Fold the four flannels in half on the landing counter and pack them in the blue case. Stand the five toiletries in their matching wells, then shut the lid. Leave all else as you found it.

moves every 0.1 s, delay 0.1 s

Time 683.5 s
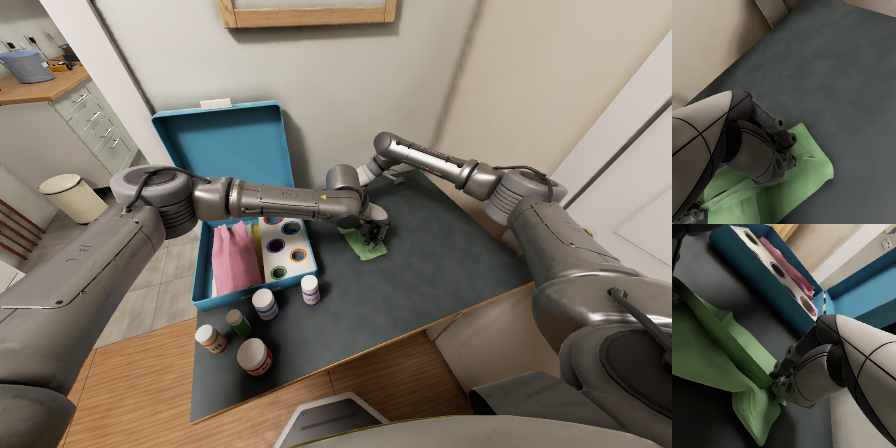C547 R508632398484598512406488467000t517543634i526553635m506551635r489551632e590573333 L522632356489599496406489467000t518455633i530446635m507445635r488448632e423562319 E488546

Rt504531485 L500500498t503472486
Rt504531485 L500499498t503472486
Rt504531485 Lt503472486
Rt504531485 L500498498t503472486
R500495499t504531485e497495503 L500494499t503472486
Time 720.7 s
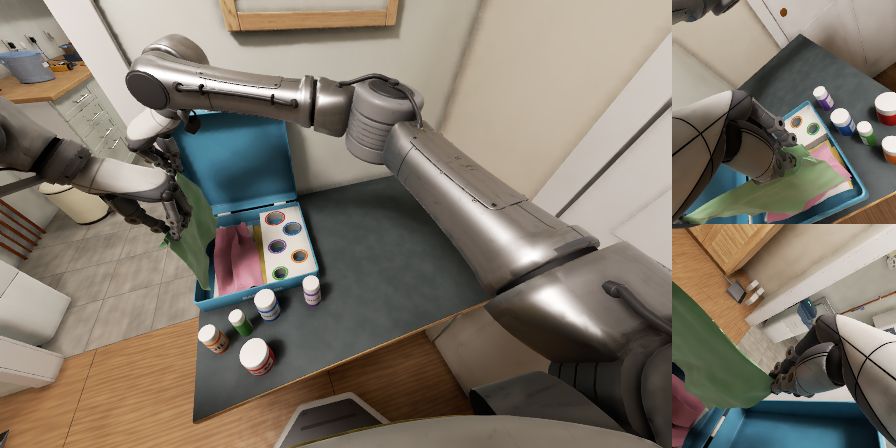C547 R403573363490595531406500467000t517543636i526554635m505552635r489551632e516536337 L421578319498600504406500466000t518455633i530446635m507445635r489449631e346529242 E488546

Rt505536484 Lt503472486
Rt505536484 Lt503472486
Rt505536484 Lt503472486
Rt505536484 Lt503472486
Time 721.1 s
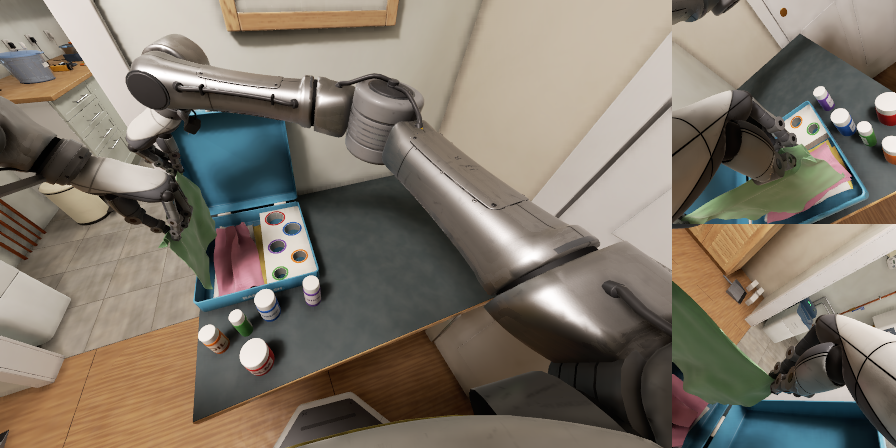C547 R403573363490595531406500467000t517543636i526554635m505552635r489551632e516536337 L421578319498600504406500466000t518455633i530446635m507445635r489449631e346529242 E488546

Rt505536484 Lt503472486
Rt505536484 Lt503472486
Rt505536484 Lt503472486
Rt505536484 Lt503472486
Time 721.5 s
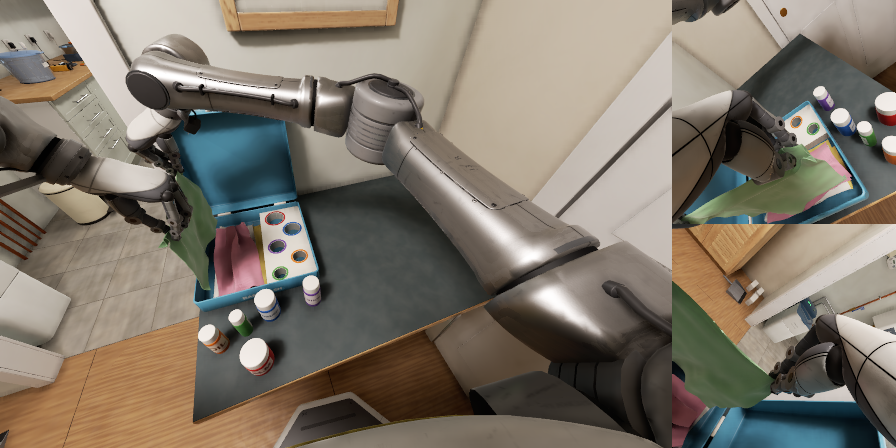C547 R403573363490595531406500467000t517543636i526554635m505552635r489551632e516536337 L421578319498600504406500466000t518455633i530446635m507445635r489449631e346529242 E488546

Rt505536484 Lt503472486
Rt505536484 Lt503472486
Rt505536484 Lt503472486
Rt505536484 Lt503472486
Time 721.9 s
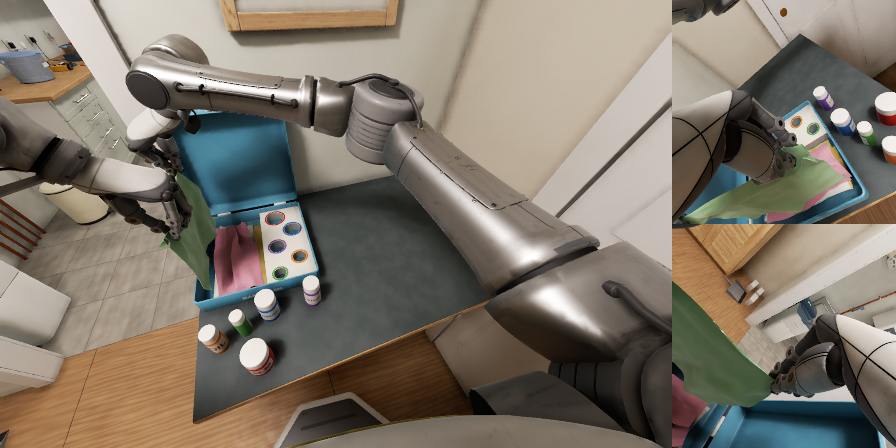C547 R403573363490595531406500467000t517543636i526554635m505552635r489551632e516536337 L421578319498600504406500466000t518455633i530446635m507445635r489449631e346529242 E488546

Rt505536484 Lt503472486
Rt505536484 Lt503472486
Rt505536484 L501500500t503472486
R501502499t505536484 L502503500t503472486
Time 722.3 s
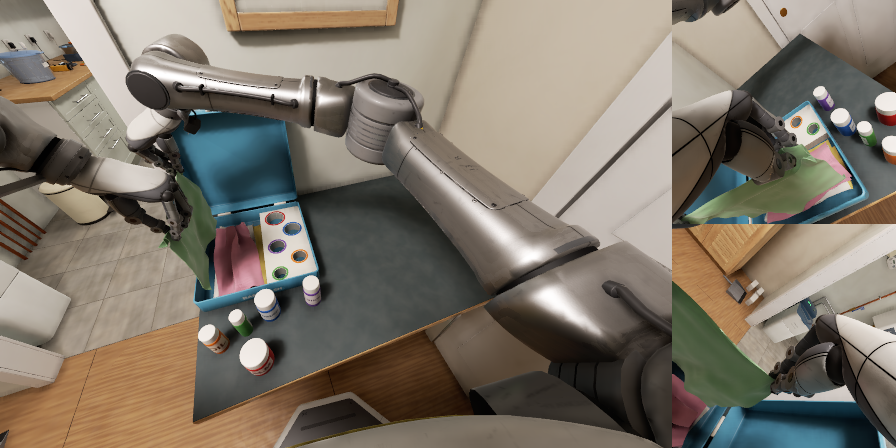C547 R403573363490595531406500467000t517543636i526554635m505552635r489551632e516536337 L421578319498600504406500466000t518455633i530446635m507445635r489449631e346529242 E488546

R500506498t505536484 L502506499t503472486
R499510498t505536484 L502510499t503472486
R499513498t505536484 L502513500t503472486
R500515499t505536484 L503515500t503472486
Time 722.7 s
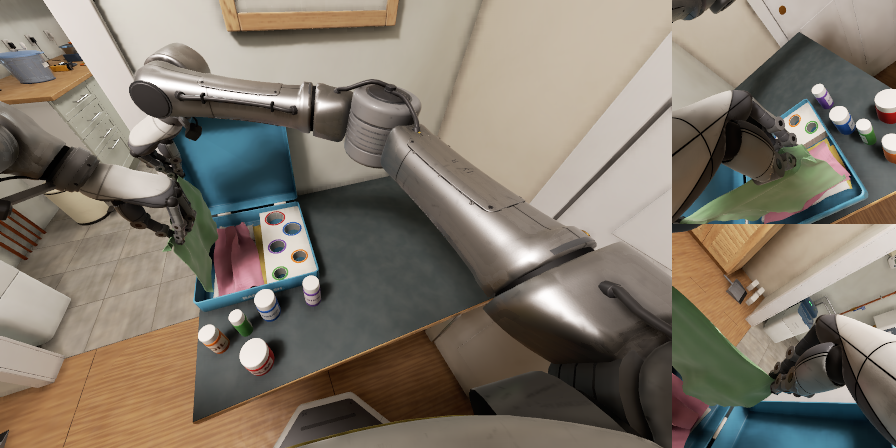C547 R403576362490595531406500467000t517543636i526554635m505552635r489551632e516538337 L422582320498600503406499466000t518455633i530446635m507445635r489449631e346530242 E488546

R502516499500499501500t505536484 L504515500t503472486e500506505
R505515500t505536484 L505515500t503472486e500505505
R508515502500500500500t505536484 L507514501t503472486e500506507
R511514503t505536484 L509514501t503472486
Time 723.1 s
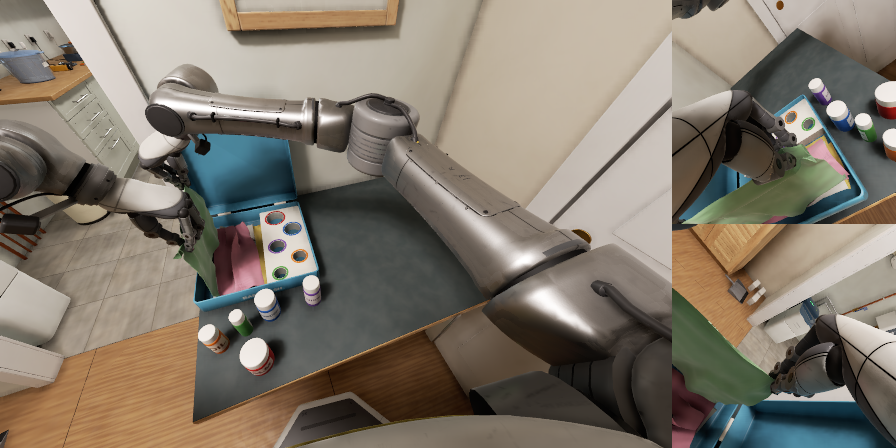C547 R403583363489595531406500466000t517543636i526554635m505552635r489551632e517542337 L423589320498600503406499466000t518455633i530446635m507445635r489449631e346532244 E488546

R513513503t505536484 L510514502t503472486
R515513504t505536484 L510513503t503472486
R515512504t505536484 L511511503t503472486
R515512504t505536484 L512510502t503472486i491517493
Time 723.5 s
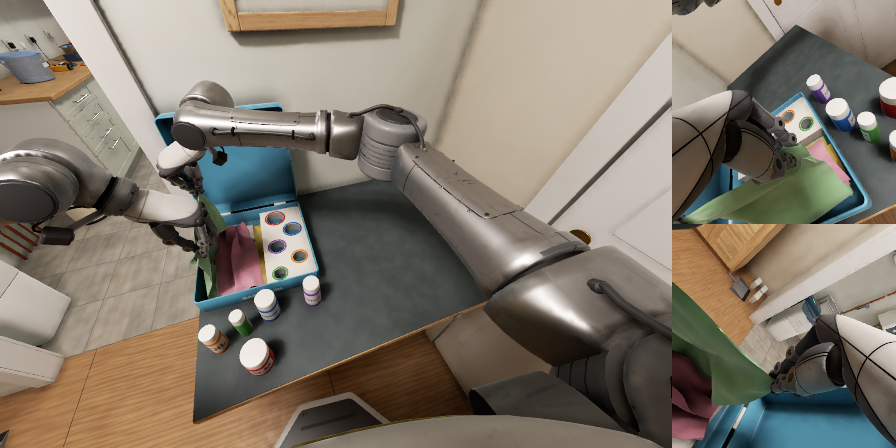C547 R409590365489595531406500466000t517543636i526554635m505552635r489551632e522546339 L427596322498600503406499466000t518455633i530446635m507445635r489449631e346536248 E488546

R515510504t505536484 L512510502t503472486
R515510503t505536484 L512510503t503472486i493519491m499511494
R516510504t505536484 L513509503t503471486i497524489
R516510505t505536484 L513509503t503471486
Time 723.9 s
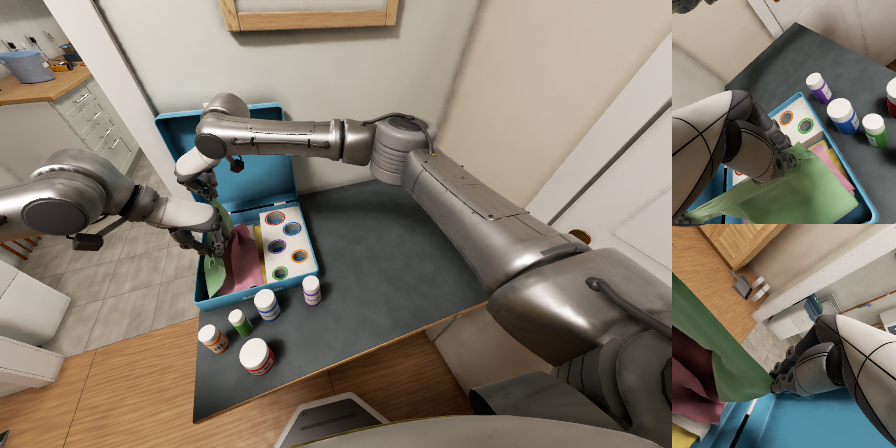C547 R415595367489595531406500466000t517543636i526554635m505552635r489551632e528550341 L431601323498600503406499466000t518455633i523441637m507446635r489449631e347540253 E488546

R516510505t505536484e510503503 L513509503t503471486
R516509504t505536484e510504503 L513509503t503471486
R515509504t505536484e509508502 L513509503t503471486e503508512
R515510504499500500500t505536484e511509501 L512509503t503471486
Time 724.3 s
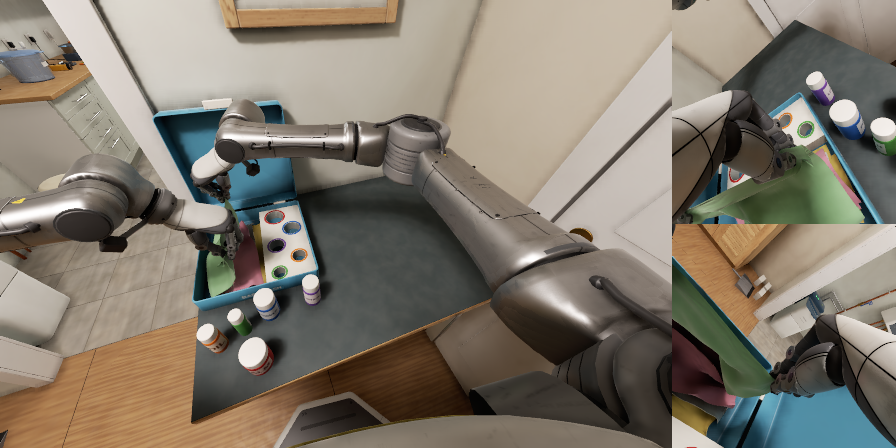C547 R421599369489595531406500466000t517543636i526554635m505552635r489551632e534551343 L437604325498600503406499466000t518454633i526442637m507445635r489449631e348543258 E488546

R515511504t505536484 L512509503t503471486
R515512504t505536484 L511510502t503471485m498512494
R515511504t505536484 L511510502t503471485
R514510504499500499500t505536484 L512510503t503471485
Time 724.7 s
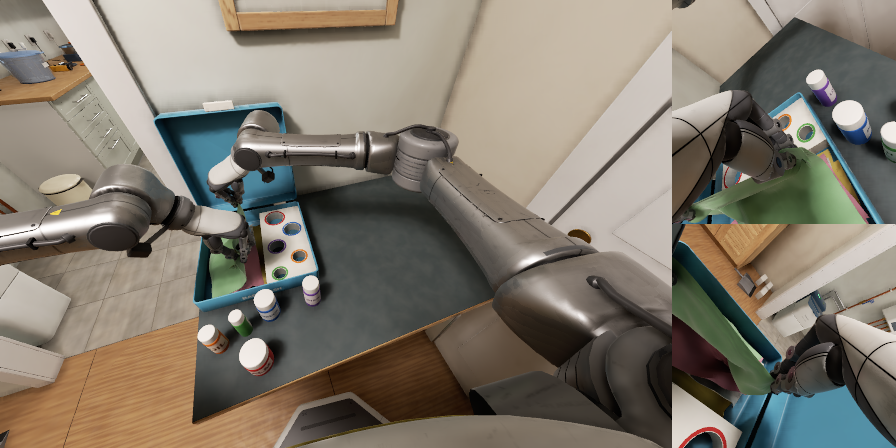C547 R427605371489595530406500466000t517543636i526554635m505552635r489551632e539556343 L441609327498600503406499466000t518454633i526442637m506445636r489449631e350548263 E488546

R515511504t505536484 L512509503500500499500t503471485
R515511504500500498500t505536484 L511510502501500498500t503471485
R514510503501500497500t505536484 L510510502502500497500t503471485
R512509503501500497500t505536484 L509509502t503471485
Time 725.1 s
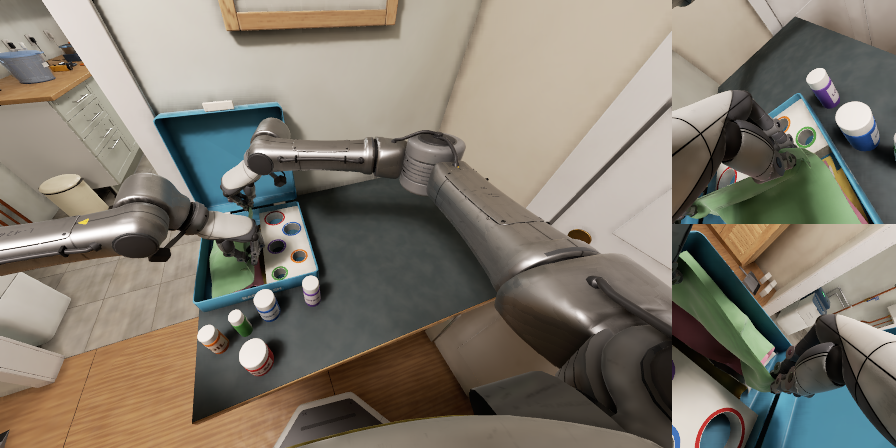C547 R433610373491595529406502466000t517543636i526554635m505552635r489551632e544559344 L446614328500600504406502467000t518454633i526442637m505446635r489449631e352553267 E488546

R511508502501500498500t505536484 L508507501501499498500t503471485
R509506502t505536484 L506505501501499498500t503471485
R506503501501500499500t505536484 L505503500t503471485
Rt505536484 Lt503471485
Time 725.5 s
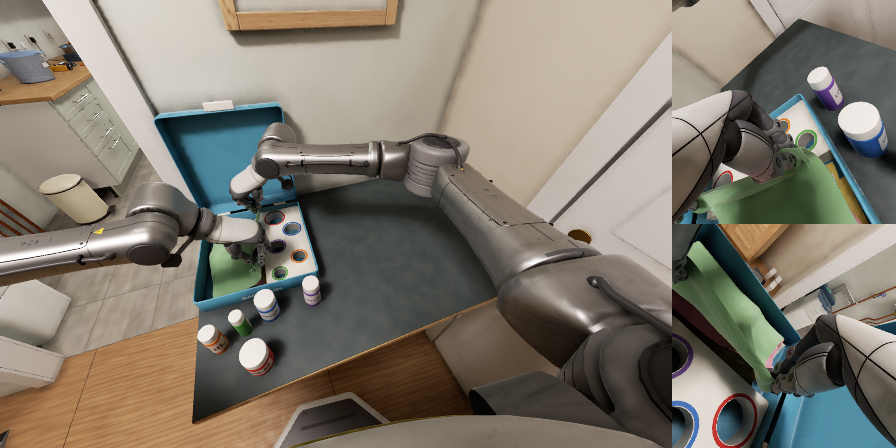C547 R437614375494595530406505466000t517543636i526554635m505552635r489551632e546560344 L448617329503600505406505466000t518454633i526442637m505446635r489449631e353557268 E488546

R501499499t505536484 Lt503471485
Rt505536484 Lt503471485
Rt505536484 Lt503471485
Rt505536484 Lt503471485
R501499499t505536484 L501500499t503471485
R499499498500500501500t505536484 Lt503471485
R496498497499500502500t505536484 L499501498499501501500t503471485
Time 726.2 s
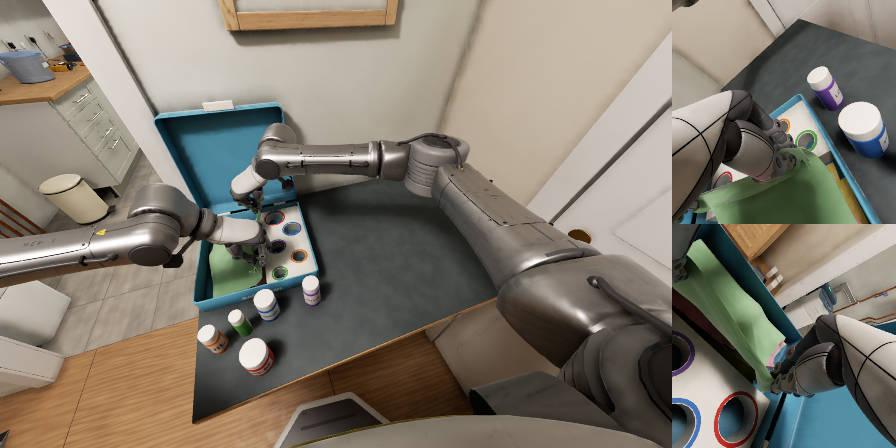C547 R437614375494595531406505466000t517543636i526554635m505552635r489551632e546560344 L449618329503600505406505466000t518454633i526442637m505446635r489448631e353558268 E488546

R493498496499500503500t505536484 L498502498499501502500t503471485
R492498496499501503500t505536484 L497502498499500503500t503471485
R490499496499501503500t505536484 L495502497499500504500t503471485
R489499495499500504500t505536484 L494502497499500504500t503471485
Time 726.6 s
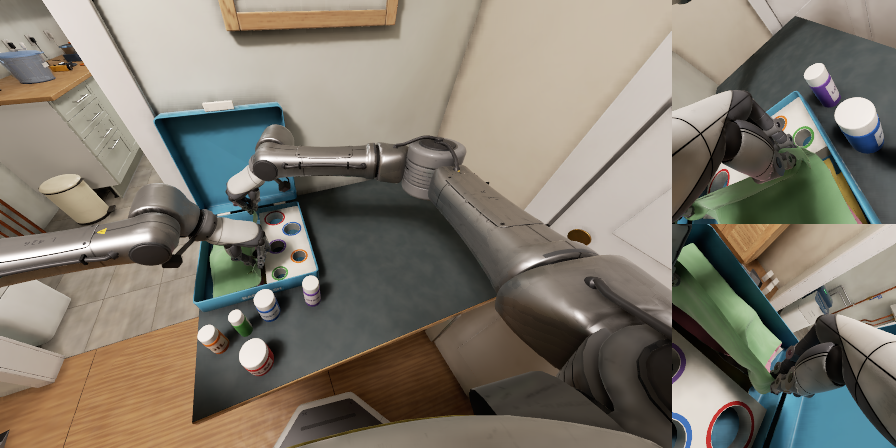C547 R434614374491595529406501467000t517543636i526554635m505552635r489551632e545561344 L447619329501600504406502466000t518454633i526442637m505446635r489449631e353557269 E488546

R488500495499500504500t505536484 L493502496499500503500t503471485
R488502495499500503500t505536484 L493501496499500503500t503471485
R489503495499500503500t505536484e488503499 L493501496499500503500t503471485
R489503494500500503500t505536484 L492502496499500503500t503471485
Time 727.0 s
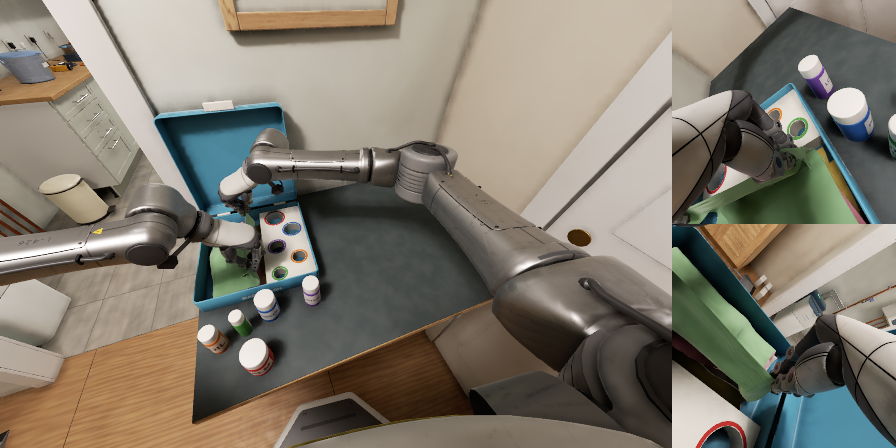C547 R428614372487595527406496467000t517543636i526554635m505552635r489551632e541564343 L444620328496600502406497467000t518454633i526442637m505446635r489449631e352556268 E488546

R489503495500500502500t505536484 L492503496t503471485
R489504495500500502500t505536484 L493503496499500502500t503471485
R490506494500500502500t505536484 L493503496t503471485
R491507495499500502500t505536484 L493503496500500502500t503471485
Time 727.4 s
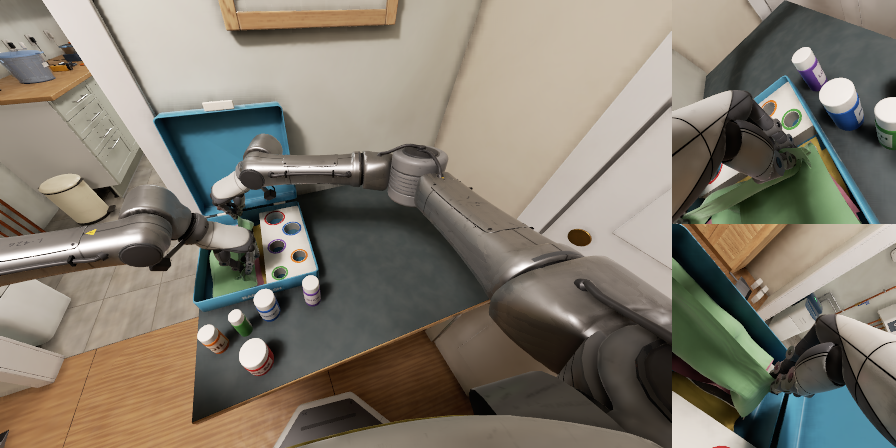C547 R422616370483595527406493467000t517543636i526554635m505552635r489551632e537565342 L440621326493600501406493467000t518454633i526442637m505446635r489449631e351555266 E488546

R491507495t505536484 L493504496t503471485
R491507494500500502500t505536484 L493504496500500501500t503471485
R491508495t505536484 L493505496499500501500t503471485
R492508496t505536484 L493505496t503471485
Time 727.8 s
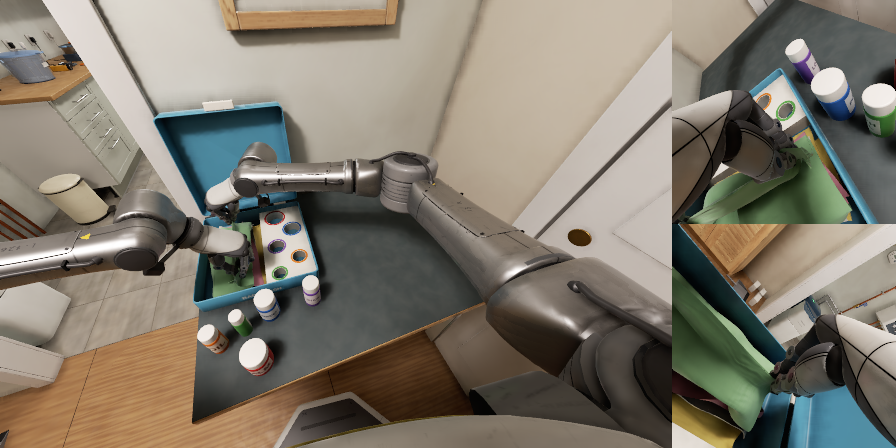C547 R417620368481595526406491467000t517543636i526554635m505552635r489551632e534568341 L436623325491600501406492467000t518454633i526442637m505446635r489449631e350555263 E488546

R493507496500500501500t505536484 L493505497500500501500t503471485
R495506497t505536484 L495504497t503471485
R497505497t505536484 L497503497500500501500t503471485
R499503498t505536484 L499502498t503471485
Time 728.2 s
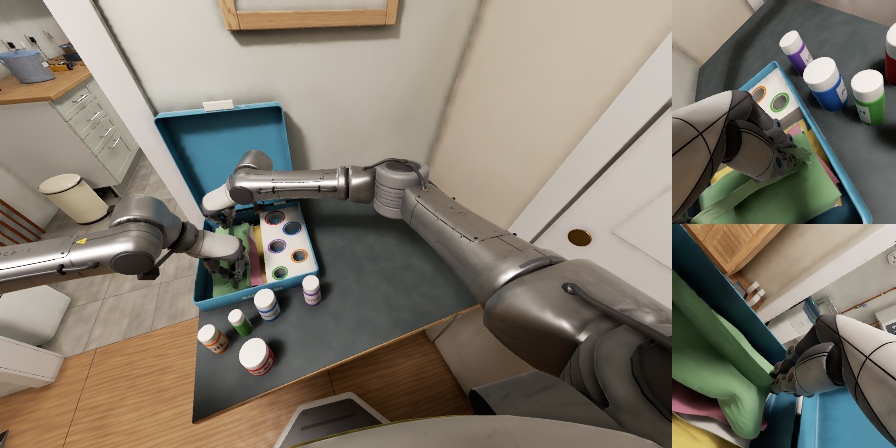C547 R414623367480595526406490467000t517543636i526554635m505552635r489551632e531571340 L433626324490599500406490467000t518454633i526442637m505446635r489449631e349555261 E488546

Rt505536484 L500500499t503471485
R501499499t505536484 Lt503471485
Rt505536484 Lt503471485
Rt505536484 Lt503471485
Rt505536484 Lt503471485
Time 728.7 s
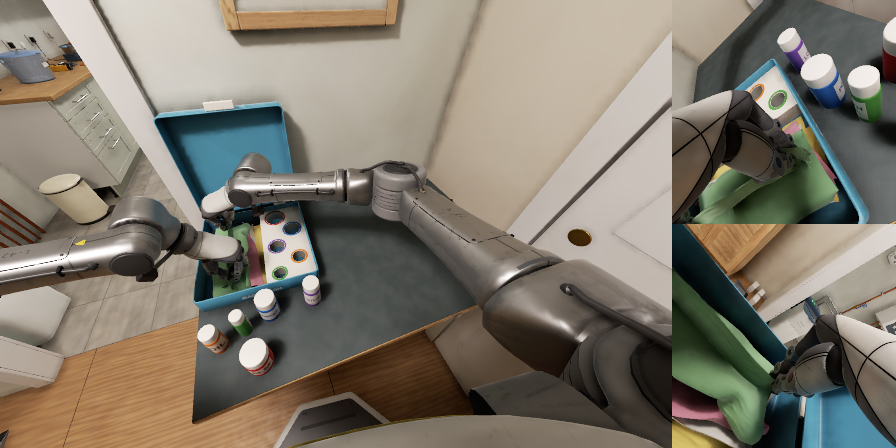C547 R413625367480595526406490467000t517543636i526554635m505552635r489551632e530571339 L432626323489599500406490467000t518454633i526442637m505446635r489449631e349555260 E488546

R502500499t505536484 L502500499t503471485
R502501499499500501500t505536484 L502501499500500501500t503471485
R502502499t505536484 L503502500t503471485
R503502500t505536484 L503502500500500501500t503471485
R503502500500500501500t505536484 L503503500t503471485
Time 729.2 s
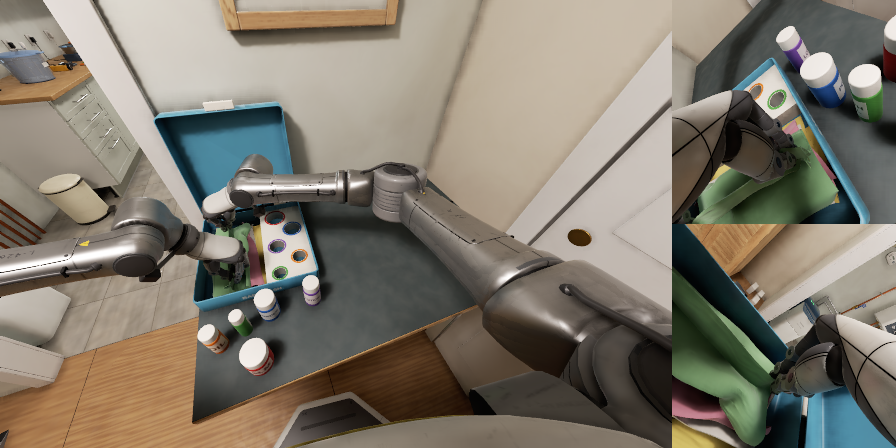C547 R413626367480595525406488467000t517543636i526554635m505552635r489551632e530572339 L432627324489599500406489467000t518454633i526442637m505446635r489449631e349555261 E488546

R504502500t505536484 L504503500500500501500t503471485
R504502500500500501500t505536484 L505502500500500502500t503471485
R505501500t505536484 L505501500t503471485
R505500500499500501500t505536484 L505501501499500501500t503471485
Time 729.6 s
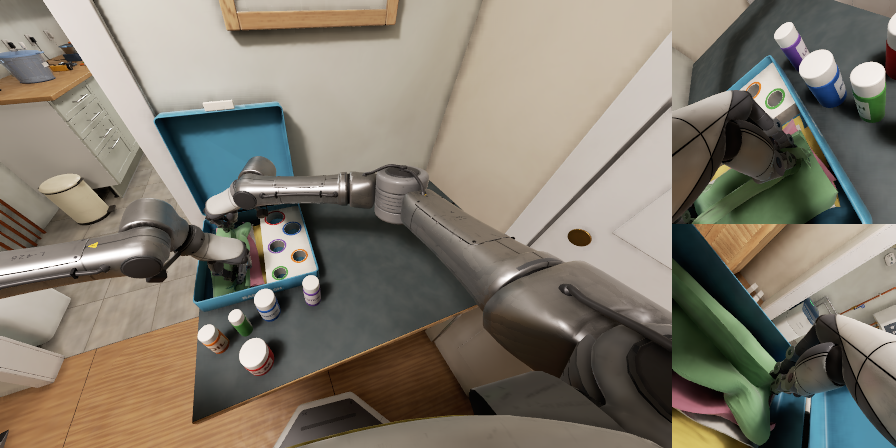C547 R414627367478594525407487467000t517543636i526554635m505552635r489551632e531573339 L433629324487599499406487467000t518454633i526442637m505446635r489449631e350557263 E488546

R504500500t505536484 L505501501t503471485
R503500499500500501500t505536484 L504500500t503471485
R502499499t505536484 Lt503471485
R502499499t505536484 L502499499t503471485
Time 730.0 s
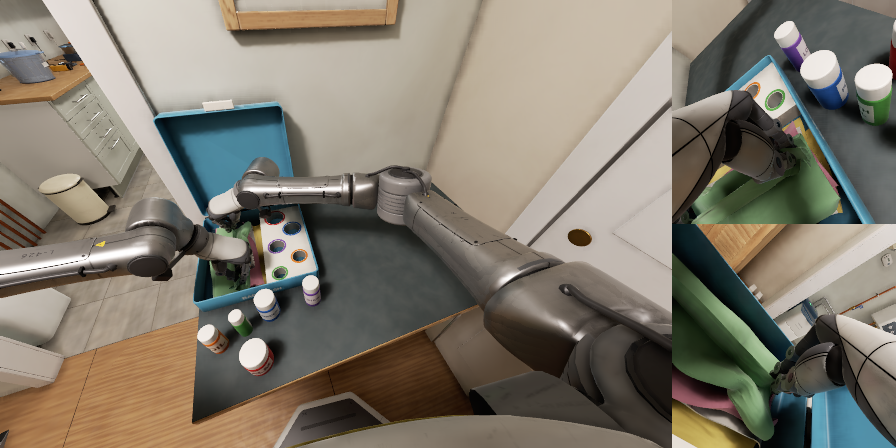C547 R415627368477594524407486467000t517543636i526554635m505552635r489551632e533574339 L435629324486599498407486467000t518454633i526442637m505446635r489449631e351558265 E488546

Rt505536484 Lt503471485
Rt505536484 Lt503471485
Rt505536484 Lt503471485
Rt505536484 Lt503471485
Rt505536484 Lt503471485
R501499498500500499500t505536484 Lt503471485
R501499499500500498500t505536484 L501500499501500499500t503471485
R501499499500500497500t505536484 L500500499501500497500t503471485
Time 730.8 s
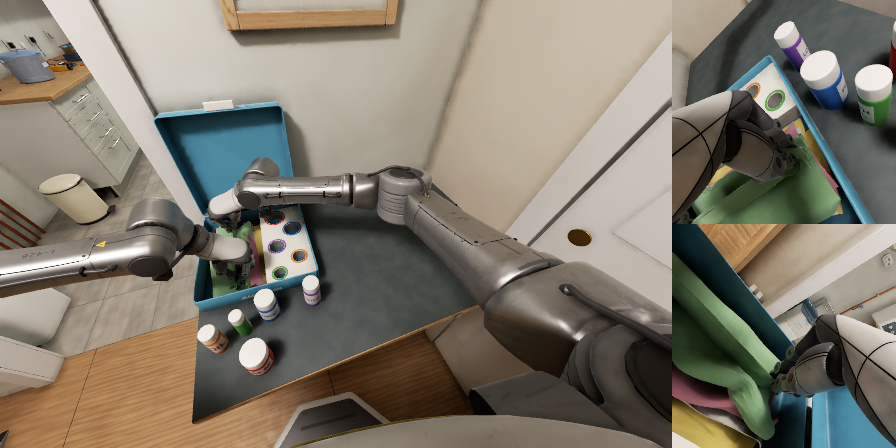C547 R416627368478594524407487467000t517543636i526554635m505552635r489551632e533574339 L435629324486599498407486467000t518454633i526442637m505446635r489449631e351558265 E488546

R501499499500500497500t505536484 L500500499501500496500t503471485
R501499499500500496500t505536484 L500500499502500495500t503471485e498497495
R501499499501500495500t505536484 L500500500502500495500t503471485
R501499499501500495500t505536484 L500500499501499495500t503471485
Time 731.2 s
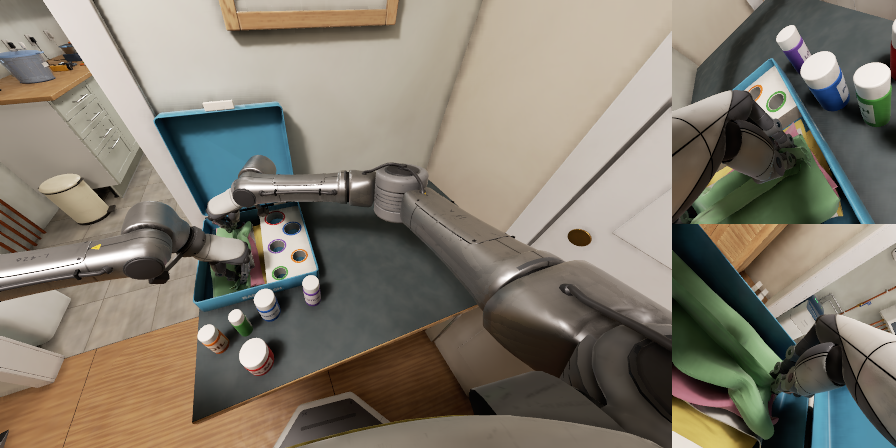C547 R416628368483596524406491467000t517543636i526554635m505552635r489551632e530572339 L435630325492600501406493467000t518454633i526442637m505446635r489449631e350558262 E488546

R501500499500500495500t505536484 L501501499501499495500t503471485
R500500499500500495500t505536484 L501500499501500496500t503471485
R500499498500500496500t505536484 L500500499501500496500t503471485
R501499499501500497500t505536484 L501500499501500497500t503471485
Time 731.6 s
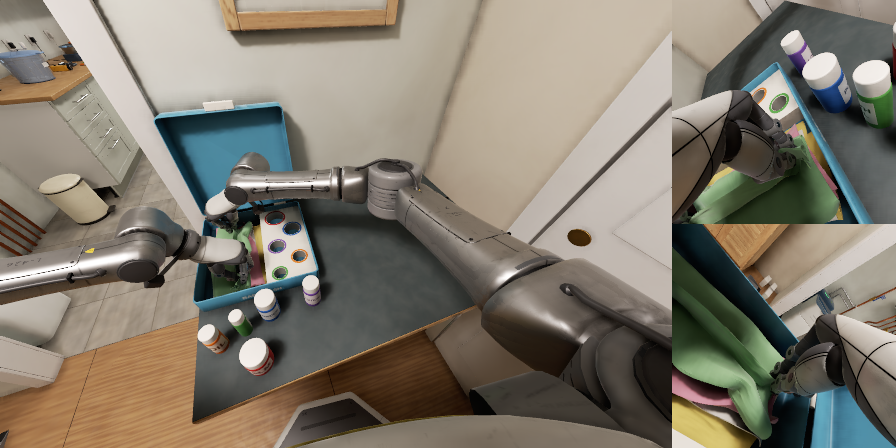C547 R416628368490596524406499466000t517543636i526554635m505552635r489551632e527569339 L435630325499600502406500466000t518454633i526442637m505446635r489449631e349558260 E488546

Rt505536484 Lt503471485
R502499499t505536484 Lt503471485
Rt505536484 Lt503471485
Rt505536484 Lt503471485
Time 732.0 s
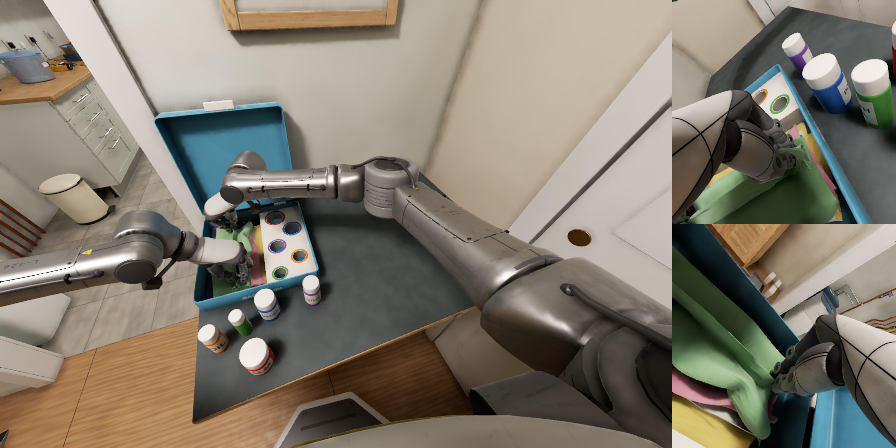C547 R416628368493597525406502466000t517543636i526554635m505552635r489551632e525568339 L435630325502600503406503466000t518454633i526442637m505446635r489449631e349558258 E488546

Rt505536484 Lt503471485
Rt505536484 Lt503471485
Rt505536484 Lt503471485
R501500499t505536484 Lt503471485
Rt505536484 Lt503471485
Rt505536484 Lt503471485
Rt505536484 Lt503471485
Rt505536484 Lt503471485
R501500499t505536484 Lt503471485
Rt505536484 Lt503471485
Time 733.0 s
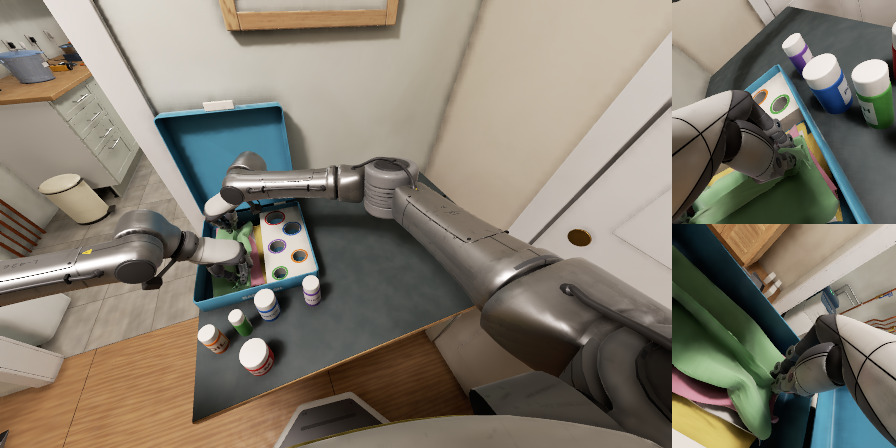C547 R416629368493597525406502466000t517543636i526554635m505552635r489551632e525569339 L435630325502600503406503466000t518454633i526442637m505446635r489449631e348558258 E488546

R502500500t505536484 Lt503471485
R502500500t505536484 Lt503471485
Rt505536484 Lt503471485
R501500499t505536484 L501500499t503471485
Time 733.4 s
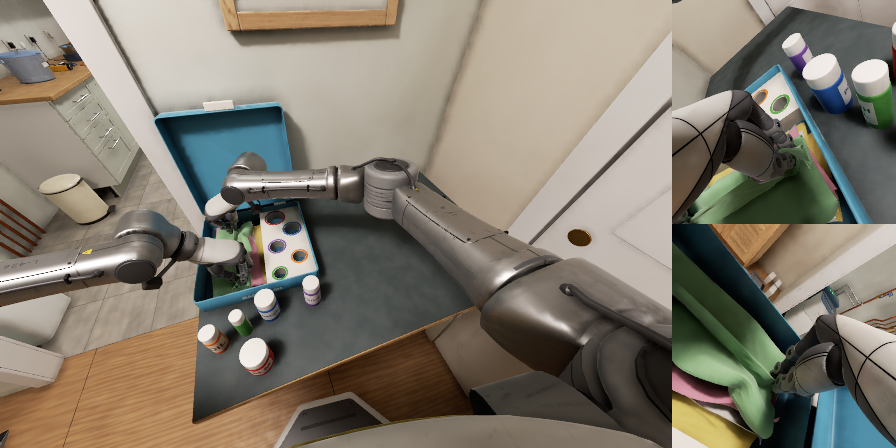C547 R416629368493597525406502466000t517543636i526554635m505552635r489551632e525569338 L435630325502600503406503466000t518454633i526442637m505446635r489449631e349558258 E488546

Rt505536484 Lt503471485
R501500499t505536484 L501499499t503471485
Rt505536484 Lt503471485
Rt505536484 Lt503471485
Rt505536484 Lt503471485
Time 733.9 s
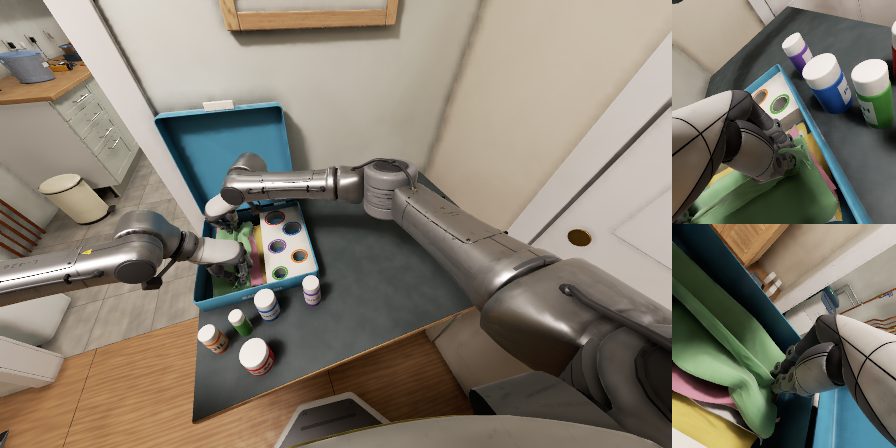C547 R416629368493597525406502466000t517543636i526554635m505552635r489551632e525569338 L435630325502600503406503466000t518454633i526442637m505446635r489449631e348558258 E488546

Rt505536484 Lt503471485
Rt505536484 Lt503471485
Rt505536484 Lt503471485
Rt505536484 Lt503471485
R502501499t505536484 L502501500t503471485
Rt505536484 L502502500t503471485
R502501499t505536484 L502502499t503471485
R502502499t505536484 L501501499t503471485
Rt505536484 L501501499t503471485
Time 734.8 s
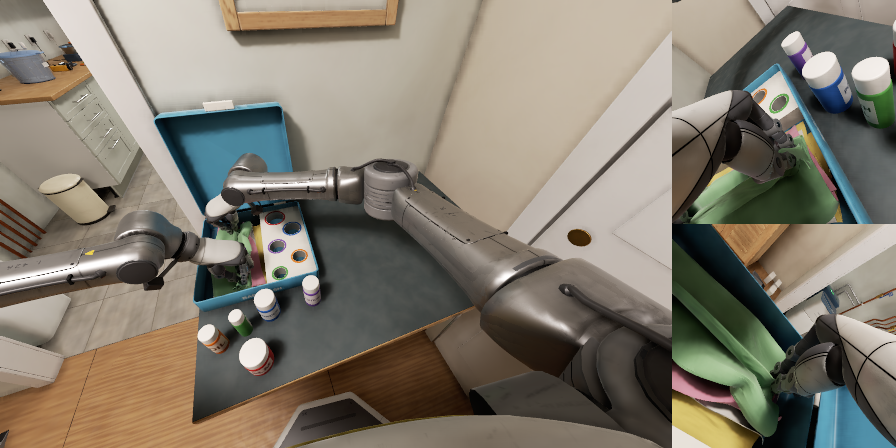C547 R416630368493596525406502466000t517543636i526554635m505552635r489551632e525570338 L435631325502600503406503466000t518454633i526442637m505446635r489449631e349559259 E488546

R501502500t505536484 L502502500t503471485
R501501500t505536484 L502502500t503471485
R502500499t505536484 L501502499t503471485
R502500499t505536484 Lt503471485
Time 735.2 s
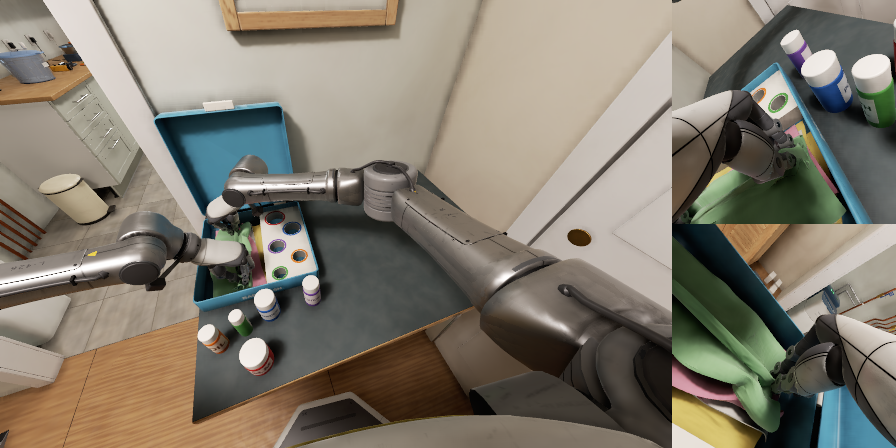C547 R416631368493597525406502466000t517543636i526554635m505552635r489551632e525570338 L435632325502600503406503466000t518454633i526442637m505446635r489449631e349559259 E488546

Rt505536484 Lt503471485
Rt505536484 Lt503471485
Rt505536484 Lt503471485
Rt505536484 Lt503471485
Rt505536484 Lt503471485
Rt505536484 Lt503471485
Rt505536484 Lt503471485
Rt505536484 Lt503471485
Rt504534486i495485494m500492496r500501500 Lt503473487i494521491m501509495r500499500
R500499499t502520492i497494497m501500498r500507500 L500500499t501486493i497511495m501501497r500493501
R499500498t499499497i498507500m501511500r500512500 L499500499t499504499i498496498m501491499r500491500
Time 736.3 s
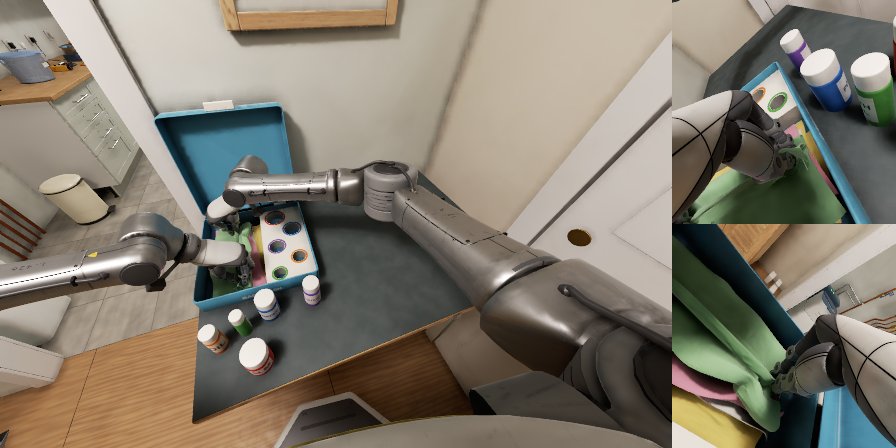C547 R416631368493596525406502466000t517543636i527553635m505552635r489551632e525570338 L435632325502600503406503466000t518454633i527443636m506446635r489448631e349559259 E488546

R499500498t498489498i499514500m501515500r500515500 L498500498t498513501i497488499m500486500r500488500
R499499498t498486499i498513499m500514500r500510500 L498500498t497516503i498489499m500487501r500489499
R498498498m500508500r500506500 L498499498i498490500r500487500
R498499498t499496500i499503500m500502500r500503500 L498499498t499504501i499494500m500498500
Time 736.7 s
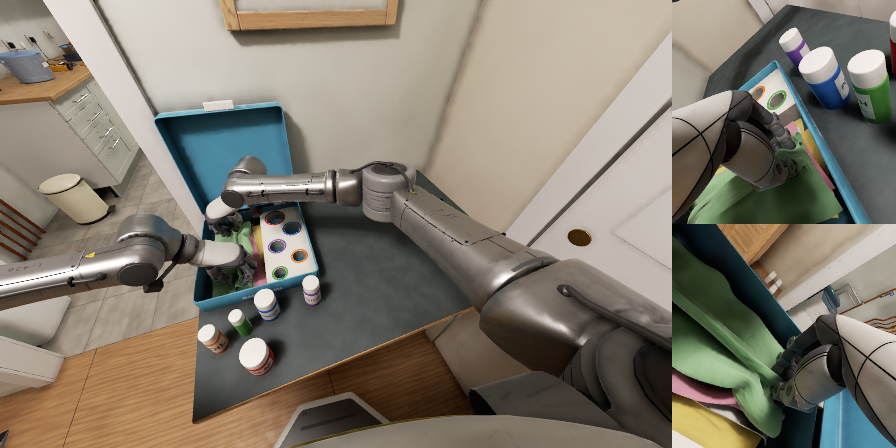C547 R415632368493597525406502466015t516536634i526566635m507567635r489566631e524571338 L434633325502600503406503466015t516464634i525434635m506433635r489436631e348559258 E488546

R498499497i500499500 L498500498t500501500r500497501
Rt500501500 L498500498m500501500r500502500
R500499498 Lt500499500i500496500m500499500r500500501
Rt500502500i500499500r500498500 Lt501493499i500501500m500501500r500502500
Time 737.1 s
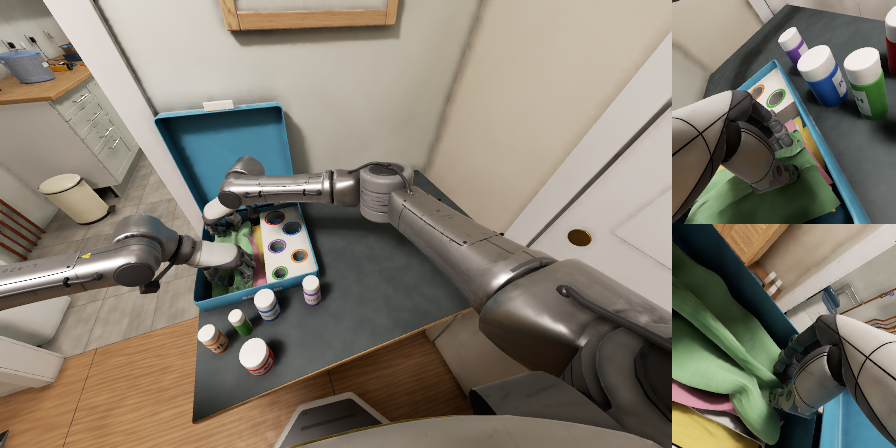C547 R414632367493597525406502466021t515532634i525569635m507569635r489569631e523571337 L433633324502600503406503466022t516468634i524428635m506431635r489429631e348558257 E488546

R501499499t500507498i499497499m500498499r500495500 Lt501487497i500506499m500503499r500504500
Rt501511497i499494498m500497499r500495500 Lt502481494i500511498m500506498
Rt500508498i499496499 Lt501485495r500504500
Rt499494502i501503501m500501501r500504500 Lt500494498i500504499r500503500
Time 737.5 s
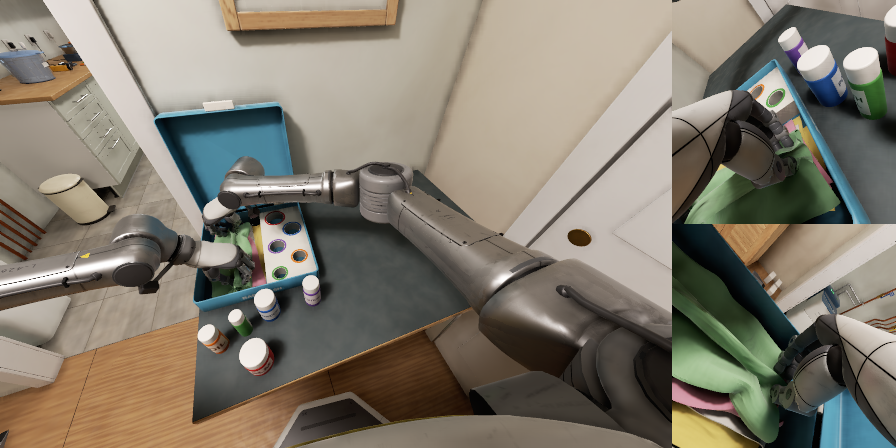C547 R414632367493597525406502466012t517539632i524565634m506567634r489565631e523571337 L432633324502600503406503466005t518455631i524433634m506434634r489432631e348558257 E488546

Rm500502501 Lt498502501i500500501m500501500r500503500
Lt498504502i500499501m500500501
Lt498504502r500502500
Lt499504502i500499500r500502500
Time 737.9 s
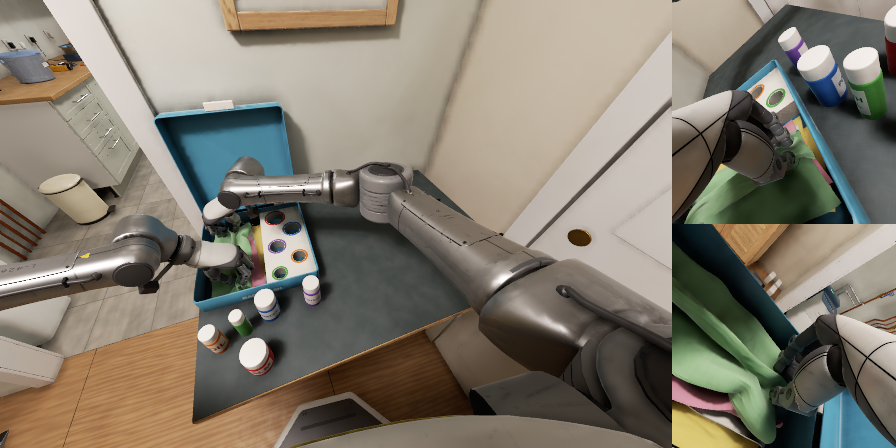C547 R414632367493596525406502466019t516533634i525568635m507568635r489569631e523571337 L432633324502600503406503466002t518454632i524435634m506436634r489435632e348558257 E488546

Lt499503501r500503500
Lt499503501i500499501
Lt499503501i500498501
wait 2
Lm500500501
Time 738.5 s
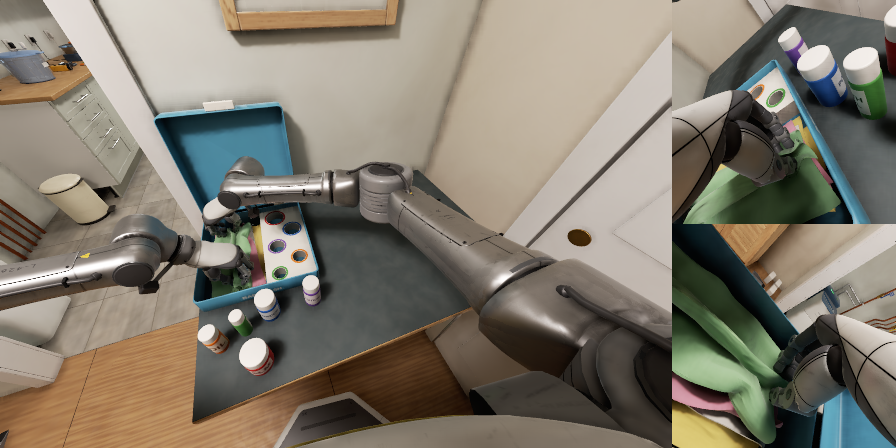C547 R414632367493596525406502466019t516533634i525568635m507568635r489569632e523571337 L432633324502600503406503466008t517459634i524433635m506436635r489438632e348558257 E488546

Lt499502500i501499500m500499501r500499500
L500499499t498508501i501494501m500494501r500493500
L499499498t497517500i500488500m500487500r500485500
L498500498t497518500i500487500m500485500r500482500
L498500498t498515500i500490500m500489500r500486500
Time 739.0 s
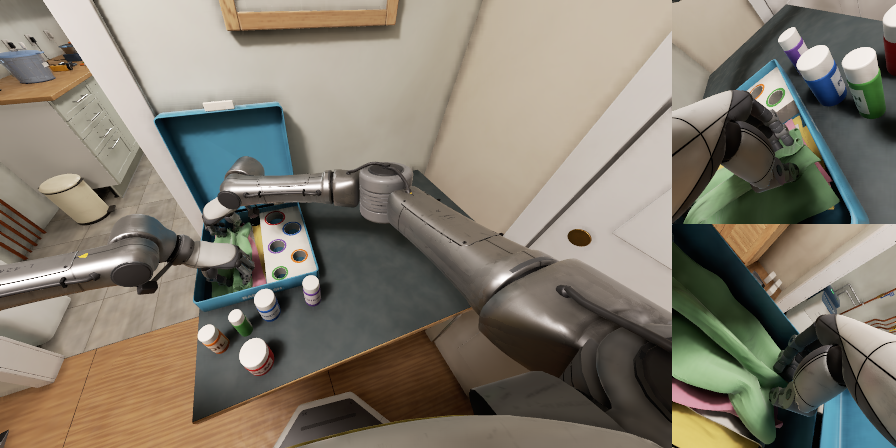C547 R414632367493597525406502466019t516533634i525568635m507568635r489569632e523571337 L432633324502600503406503466028t515470634i525425635m506426635r489427632e348558256 E488546

L498499498t498511500i500493500
L498499498t499509500r500498500
L497500498i500499500
L498500498i500502500
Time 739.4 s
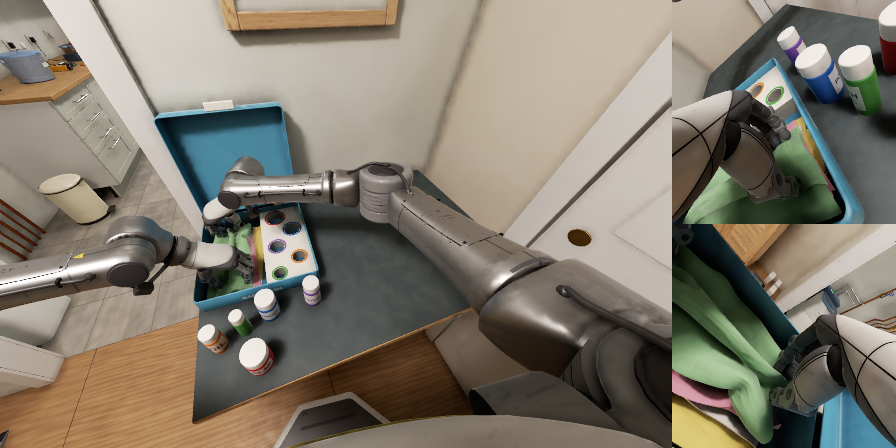C547 R414632367493597525406502466019t516533634i525568635m507568635r489569632e523571337 L430633323502600503406503466050t513483634i525416635m507418636r489417632e347557255 E488546

Lt500497500i500501500m500501500r500503500
L501499499t501488499i500504499m500503499r500505500
Lt502480497i499508499m500505499
Lt501482497i499509499m500505499r500503500
